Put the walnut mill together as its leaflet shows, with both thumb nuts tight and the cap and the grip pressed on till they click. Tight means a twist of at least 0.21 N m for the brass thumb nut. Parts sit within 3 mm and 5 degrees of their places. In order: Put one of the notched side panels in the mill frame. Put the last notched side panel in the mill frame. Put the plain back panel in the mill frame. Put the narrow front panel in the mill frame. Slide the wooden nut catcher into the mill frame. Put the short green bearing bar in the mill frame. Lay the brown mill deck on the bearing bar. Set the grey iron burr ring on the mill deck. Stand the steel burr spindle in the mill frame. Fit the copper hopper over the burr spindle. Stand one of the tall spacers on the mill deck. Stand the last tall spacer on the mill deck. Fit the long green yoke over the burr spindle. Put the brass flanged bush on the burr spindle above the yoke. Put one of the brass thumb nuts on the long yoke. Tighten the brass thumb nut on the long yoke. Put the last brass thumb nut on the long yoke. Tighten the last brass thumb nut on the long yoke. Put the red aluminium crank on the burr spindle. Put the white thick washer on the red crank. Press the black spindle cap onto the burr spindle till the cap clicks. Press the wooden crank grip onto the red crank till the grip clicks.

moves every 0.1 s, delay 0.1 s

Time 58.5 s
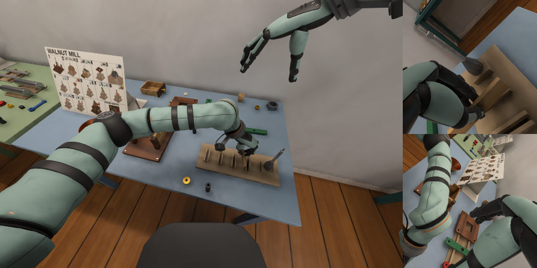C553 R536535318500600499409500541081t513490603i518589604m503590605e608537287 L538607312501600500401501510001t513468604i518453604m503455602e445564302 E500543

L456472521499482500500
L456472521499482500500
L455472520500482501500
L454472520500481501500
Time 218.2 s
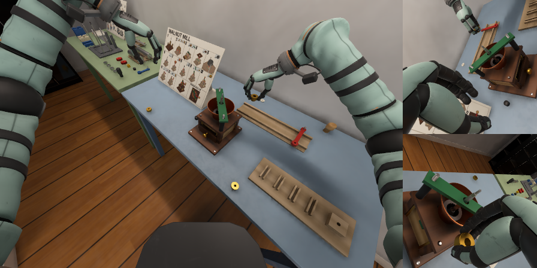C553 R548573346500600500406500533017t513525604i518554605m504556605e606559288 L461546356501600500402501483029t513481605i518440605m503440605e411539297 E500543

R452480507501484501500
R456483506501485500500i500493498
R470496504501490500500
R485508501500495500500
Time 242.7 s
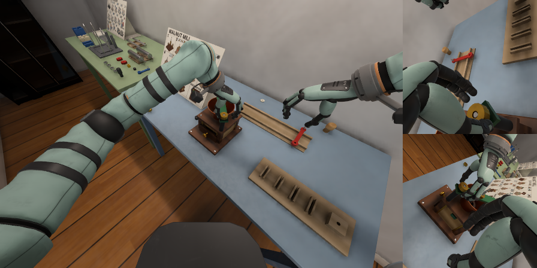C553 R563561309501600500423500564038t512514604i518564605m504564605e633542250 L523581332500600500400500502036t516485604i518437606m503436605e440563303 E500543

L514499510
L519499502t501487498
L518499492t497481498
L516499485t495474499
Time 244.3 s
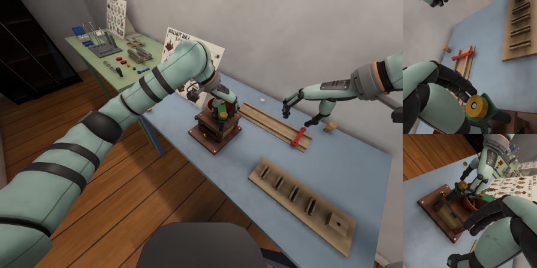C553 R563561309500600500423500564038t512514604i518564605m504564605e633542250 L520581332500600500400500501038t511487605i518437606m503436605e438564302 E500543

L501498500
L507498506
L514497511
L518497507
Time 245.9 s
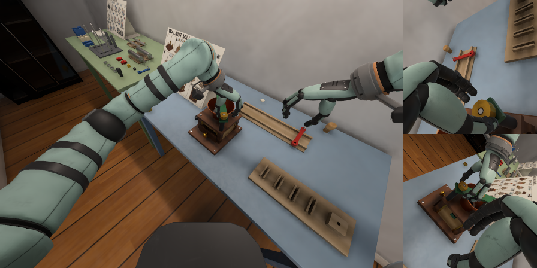C553 R563561309500600500423500564038t512514604i518564605m504564605e633543250 L523581333500600499400500501038t520487605i518437606m503436605e441563303 E500543

L517499500t492495499
L515498492t496492499
L511498484t500490499
L503497480t505489500
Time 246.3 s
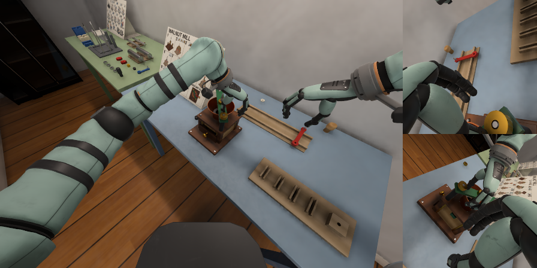C554 R563561309500600500423501564038t512514604i518564605m504564605e633542250 L529581334499600499400499501043t506492604i518437606m503436605e447561303 E500543

L495497479t511488501
L488497484t517487502
L484497489t522489502
L484497496t527493503
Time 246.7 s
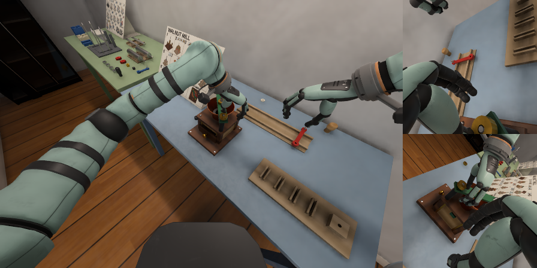C554 R563562308500600500423501564038t512514604i518564605m504564605e633542248 L527581329499600500400499502034t491483601i518437606m503436605e442562301 E500543

L488497503t529499503
L496497508t530503503
L504498509t529508502
L511499504t528509501
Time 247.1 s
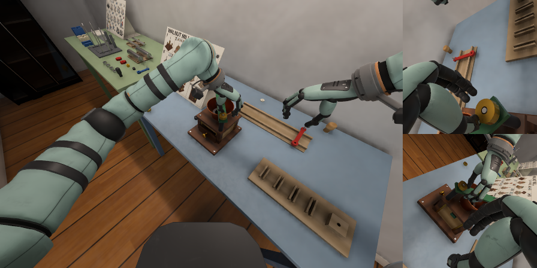C554 R563561308500600500423500564038t512514604i518564605m504564605e632542249 L523580333499600500400499502024t504473602i518437606m503436605e440562302 E500543

L516499497t523508500
L515498488t519506499
L511499480
L504499476
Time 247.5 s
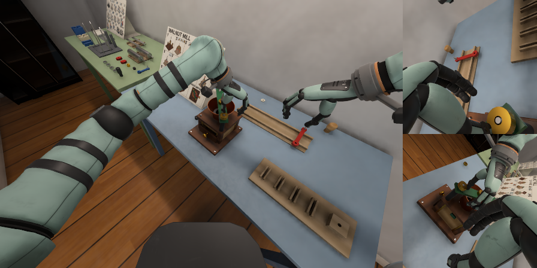C554 R563561309500600500423501564038t512514604i518564605m504564605e633542248 L529580334499600500400499502042t510491604i518437606m503436605e447560302 E500543

L496498474t525491499
L489498478t530489499e486511497
L484498484t537489500
L484498493t539491500
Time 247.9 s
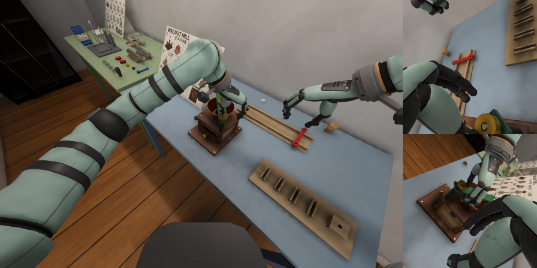C554 R563562308500600499423501564038t512514604i518564605m504564605e632542247 L526581329499600500400499503039t497488602i518437606m503436605e443562300 E500543

L488497500t535486498
L491499506t503494499
L493502506t486503502
L495502504t482505503
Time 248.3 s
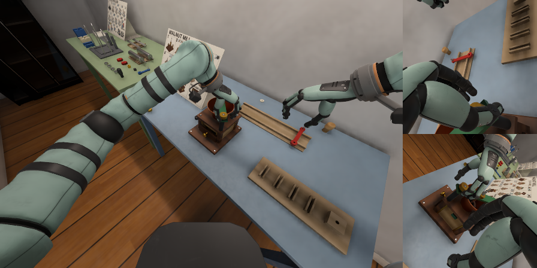C553 R563562309500600500423500564038t512514604i518564605m504564605e633543251 L521581332500600500400500502031t532480602i518437606m503436605e439564304 E500543

hold
Lt490502500
hold
hold
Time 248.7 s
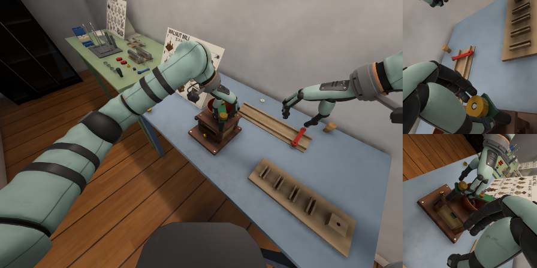C553 R563562309500600500423500564038t512514604i518564605m504564605e633543250 L520581332500600500400500501036t516485605i518437606m503436605e438564302 E500543

hold
L499499500500485500500t500499500m500501500
L498498499500469500500
L498498498500459500500e489496500
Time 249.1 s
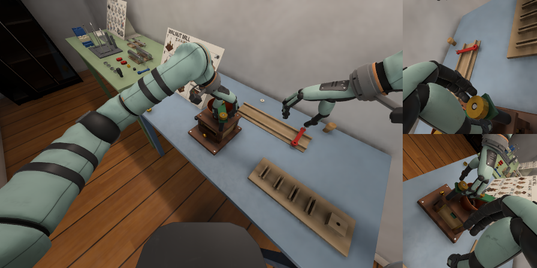C553 R563562309500600500423500564038t512514604i518564605m504564605e632543250 L520581332499600499401499485036t513485604i518437606m503437605e437564302 E500543

L499498498500453500500
L500498498501450500500
L500498499501451500500e511481505
L500498499500457499500
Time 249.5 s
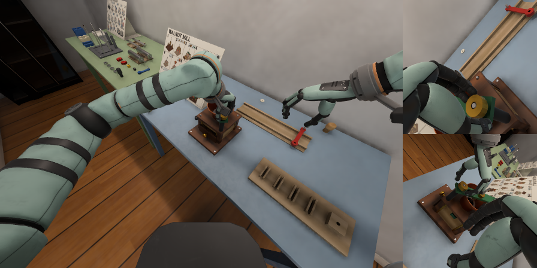C553 R563562309500600500423500564038t512514604i518564605m504564605e633543250 L520581332499600499435499424035t513484604i518437606m503437605e434558303 E500543

L500498499500464499500
L499497499501479500500
hold
L499498498500499500500
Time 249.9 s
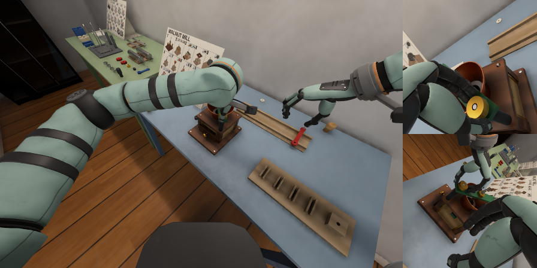C553 R563562309500600500423500564038t512514604i518564605m504564605e632543250 L520581332500600500473500404035t513484604i518437606m503437605e440551305 E500543

L498499499
Lt500498500i500504500m500503500
Lt500495500i500506500m500505500
hold
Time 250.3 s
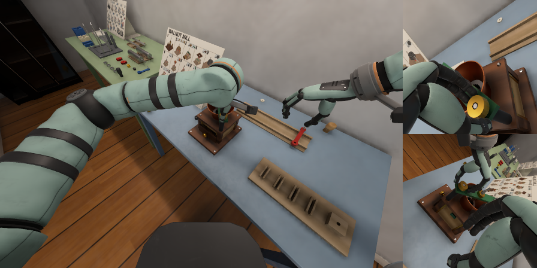C553 R563561309500600500423500564038t512514604i518564605m504564605e633543250 L520581332500600500473500404032t513483604i518438606m503438605e440550305 E500543

Lt500496500i500506500m500505500
Lt500496500i500506500m500505500
Lt500501500i500502500m500505500
Lm500505500
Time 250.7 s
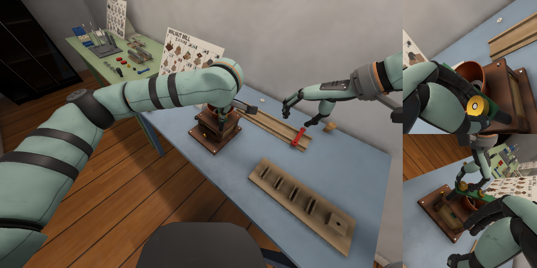C553 R563561309500600500423500564038t512514604i518564605m504564605e633543250 L520581332500600500473500404023t513480605i518443606m503444605e440551305 E500543

Lt500498500i500504499m501500500
Lt500490498i500510498m501502499
Lt501481495i499515495m501505497
L499498498500502500500t501480494i499515495m500507497
L499499498500512500500i499516495
L499498498500523500500t502479493i499517494m500507497
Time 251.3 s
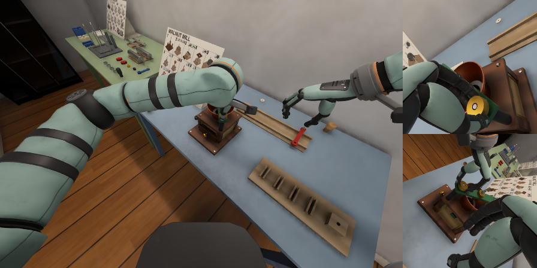C553 R563562309500600500423500564038t512514604i518564605m504564605e632543250 L520581332499600500470500405020t513478604i517445606m503446605e440551305 E500543

L499498498500531500500
L499499498500536500500t502479493
L499498498499538499500
L499498498499538499500e497518496
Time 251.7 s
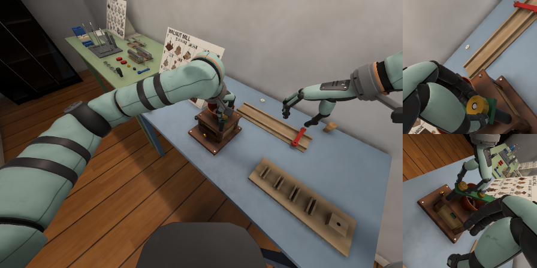C553 R563561309500600500423500564038t512514604i518564605m504564605e633542250 L520581332499600500428499430019t513478604i517445606m503447605e434557303 E500543

L499498498500538500500
L499498498500539500500
L499499498500539500500
L499499498500538499500
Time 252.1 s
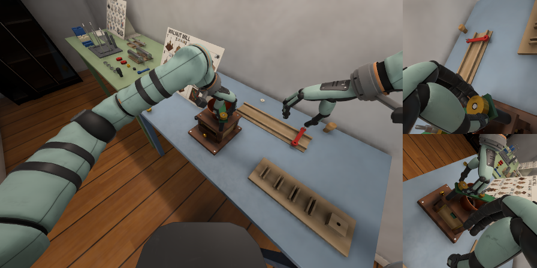C553 R563562309500600500423500564038t512514604i518564605m504564605e633542250 L520581332499600499402499482019t513478604i517445606m503447604e435563302 E500543

L499498498500538500500
L499498498500539500500
L499498498500539500500
L498498498501537500500
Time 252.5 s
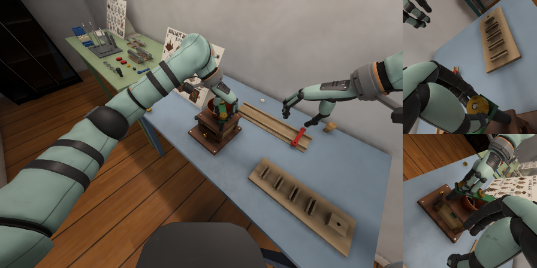C553 R563562309500600500423500564038t512514604i518564605m504564605e633542250 L520581332500600499408500540019t514478604i516445606m503447604e443561303 E500543

L498498498501533500500t500479493i501518494m501505499
L498498498501528500500
L498498497501516501500
L498498497501505501500
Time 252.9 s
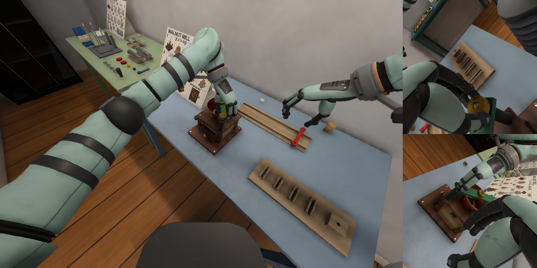C553 R563562309500600500423500564038t512514604i518564605m504564605e632542250 L520581332501600499435501576018t515478604i518445606m504448605e455554303 E500543

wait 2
L497499498t498484495i499513496m500503499
Lt499494499i499504499m500501500
Lt500501500i500499500m500499500
Lt500501500i500499500
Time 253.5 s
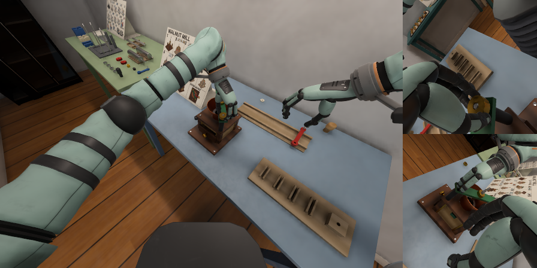C553 R563562309500600500423500564038t512514604i518564605m504564605e632542250 L520581332501600499436501577019t515478604i519445606m503448605e457553303 E500543

Lt500501500i501498500m500498500
Lt500502500i500498500m500498500
Lt500505500i500493500m500493500
Lt499507500m500490500
Lt498504500
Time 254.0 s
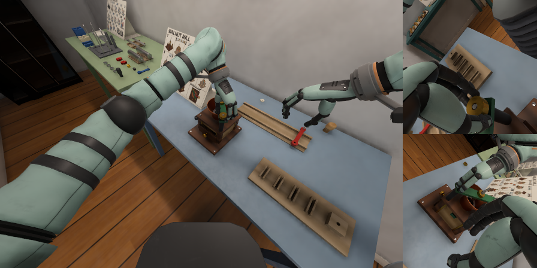C553 R563562309500600500423500564038t512514604i518564605m504564605e632543250 L520581332500600500436500577025t515481605i519442606m503445605e457553303 E500543

Lt498501500i499498499m500496500
hold
hold
L499498498500498500500
